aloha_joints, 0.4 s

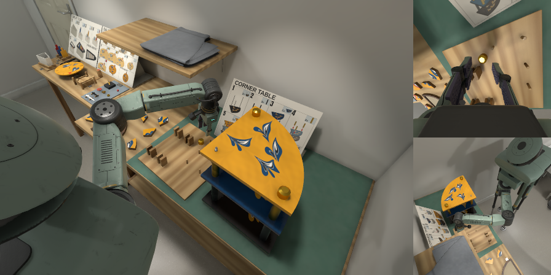R joints -46 107 89 94 -93 -92 -9, 793 18 906, 16 18 -97, -61 -75 -24, 42. Torso joints 611. Base. Camera 116 -299 1604, 64 29 -71, 41 -91 0
[-0.799, 1.867, 1.550, 1.645, -1.630, -1.601, -0.163, 0.35, 0.611, 0.000, 0.000, 0.000]

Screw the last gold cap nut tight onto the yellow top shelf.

[-0.819, 1.833, 1.574, 1.652, -1.630, -1.593, -0.214, 0.35, 0.612, 0.000, 0.000, 0.000]
